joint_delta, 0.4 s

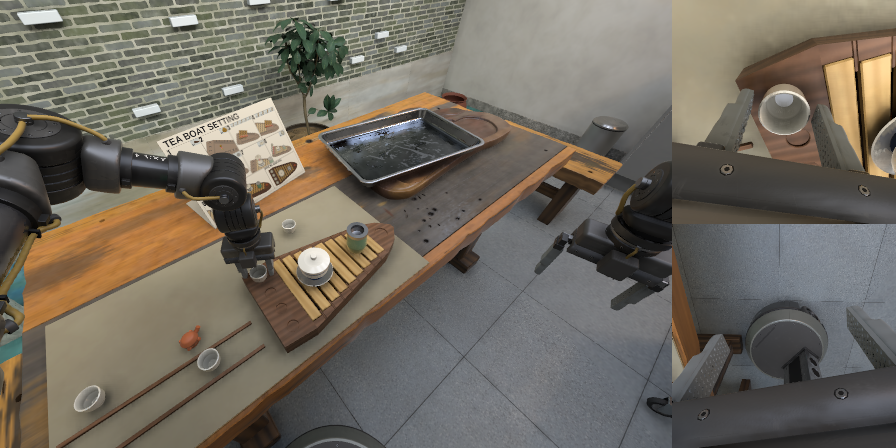R joints 128 64 -127 125 -80 12 2, 401 -430 231, 0 0 -100, -59 -81 0, 110. L joints 96 26 -119 101 -63 1 -7, 512 212 78, 0 0 -100, 16 -99 0, 55. Torso joints 742. Base. Head 1 46. Camera 131 2 659, 69 2 -72, 3 -100 0

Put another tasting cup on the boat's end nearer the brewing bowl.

R499500500500500500500500 L574510517540465557527500 E500500
